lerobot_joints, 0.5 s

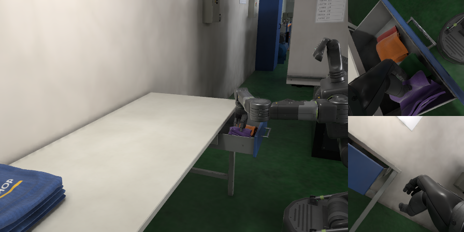R joints 49 112 -99 125 -85 -57 165, 367 -469 739, 71 2 -71, 71 0 71, 34, tips 15 22 124, 21 72 126, 4 72 125, -12 71 122, -27 74 109. L joints 101 9 -88 74 89 -84 -25, 540 -7 745, 0 50 -87, 0 87 50, 5, tips 14 -28 125, 21 -48 125, 4 -49 126, -12 -46 121, -28 -49 110. Torso joints 128. Base. Camera 243 1595 1405, 39 -86 -33, -91 -41 -3
{"right_j1.pos": 48.6, "right_j2.pos": 111.7, "right_j3.pos": -98.9, "right_j4.pos": 124.6, "right_j5.pos": -85.4, "right_j6.pos": -56.5, "right_j7.pos": 165.3, "right_grip.pos": 36, "right_thumb_x.pos": 14.9, "right_thumb_y.pos": 22.4, "right_thumb_z.pos": 124.4, "right_index_x.pos": 20.6, "right_index_y.pos": 71.6, "right_index_z.pos": 125.6, "right_middle_x.pos": 4.4, "right_middle_y.pos": 71.7, "right_middle_z.pos": 125.5, "right_ring_x.pos": -12.4, "right_ring_y.pos": 71.3, "right_ring_z.pos": 121.6, "right_little_x.pos": -27.3, "right_little_y.pos": 73.5, "right_little_z.pos": 109.2, "left_j1.pos": 100.6, "left_j2.pos": 8.9, "left_j3.pos": -87.9, "left_j4.pos": 74.1, "left_j5.pos": 88.7, "left_j6.pos": -83.8, "left_j7.pos": -25.0, "left_grip.pos": 6, "left_thumb_x.pos": 13.6, "left_thumb_y.pos": -28.3, "left_thumb_z.pos": 125.3, "left_index_x.pos": 21.1, "left_index_y.pos": -48.1, "left_index_z.pos": 124.9, "left_middle_x.pos": 4.5, "left_middle_y.pos": -49.4, "left_middle_z.pos": 126.2, "left_ring_x.pos": -12.0, "left_ring_y.pos": -45.6, "left_ring_z.pos": 120.9, "left_little_x.pos": -28.0, "left_little_y.pos": -48.9, "left_little_z.pos": 109.6, "t1.pos": 127.6, "forward.pos": 0.0, "left.pos": 0.0, "turn_left.pos": 0.0}

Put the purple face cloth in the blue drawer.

{"right_j1.pos": 48.6, "right_j2.pos": 111.7, "right_j3.pos": -99.0, "right_j4.pos": 124.6, "right_j5.pos": -85.4, "right_j6.pos": -56.5, "right_j7.pos": 165.3, "right_grip.pos": 36, "right_thumb_x.pos": 14.8, "right_thumb_y.pos": 22.5, "right_thumb_z.pos": 124.4, "right_index_x.pos": 20.6, "right_index_y.pos": 71.5, "right_index_z.pos": 125.7, "right_middle_x.pos": 4.4, "right_middle_y.pos": 71.7, "right_middle_z.pos": 125.1, "right_ring_x.pos": -12.1, "right_ring_y.pos": 70.7, "right_ring_z.pos": 121.1, "right_little_x.pos": -27.4, "right_little_y.pos": 73.7, "right_little_z.pos": 109.2, "left_j1.pos": 97.8, "left_j2.pos": 7.0, "left_j3.pos": -87.6, "left_j4.pos": 71.9, "left_j5.pos": 87.4, "left_j6.pos": -80.5, "left_j7.pos": -25.6, "left_grip.pos": 1, "left_thumb_x.pos": 20.8, "left_thumb_y.pos": -76.3, "left_thumb_z.pos": 101.0, "left_index_x.pos": 18.0, "left_index_y.pos": -24.6, "left_index_z.pos": 112.1, "left_middle_x.pos": 5.1, "left_middle_y.pos": -35.3, "left_middle_z.pos": 118.3, "left_ring_x.pos": -11.2, "left_ring_y.pos": -41.9, "left_ring_z.pos": 119.0, "left_little_x.pos": -27.9, "left_little_y.pos": -49.3, "left_little_z.pos": 109.5, "t1.pos": 127.6, "forward.pos": 0.0, "left.pos": 0.0, "turn_left.pos": 0.0}
